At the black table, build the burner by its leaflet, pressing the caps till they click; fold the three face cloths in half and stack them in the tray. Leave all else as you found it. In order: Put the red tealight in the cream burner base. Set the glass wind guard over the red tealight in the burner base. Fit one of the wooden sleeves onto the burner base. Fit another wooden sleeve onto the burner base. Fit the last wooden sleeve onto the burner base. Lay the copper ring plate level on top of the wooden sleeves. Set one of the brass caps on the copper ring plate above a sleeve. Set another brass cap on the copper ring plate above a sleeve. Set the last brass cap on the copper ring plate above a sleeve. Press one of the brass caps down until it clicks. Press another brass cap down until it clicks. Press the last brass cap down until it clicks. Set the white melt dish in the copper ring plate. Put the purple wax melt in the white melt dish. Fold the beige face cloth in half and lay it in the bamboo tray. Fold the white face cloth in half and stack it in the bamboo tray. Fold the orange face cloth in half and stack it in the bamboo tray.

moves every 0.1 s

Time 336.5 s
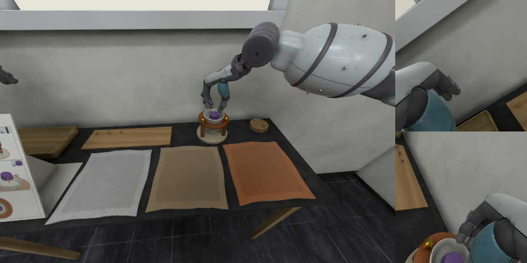C542 R519572369500600500430500572039t522528653i530587655m506588654e638535301 L351539338500600500509500400119t521513652i530370654m506370654e335563232 E495542

Re501490497 L500483500e501484499
Re501489497 L500482500e501482499
Re501488497 L500481500e501481499
Re500488497 L500481500e501481499
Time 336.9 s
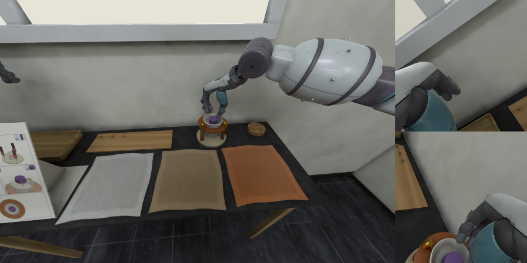C542 R518582371500600500430500572039t522528653i530587655m506588654e638539302 L351539340499600500509500400119t521513652i530370654m506370654e335564234 E495542

Re500487497 L500480500e501480499
Re500487497 L500478500e500479499
Re500488497 L500478500e501480501
R500501500e500487497 L500477500501500500500e501479501
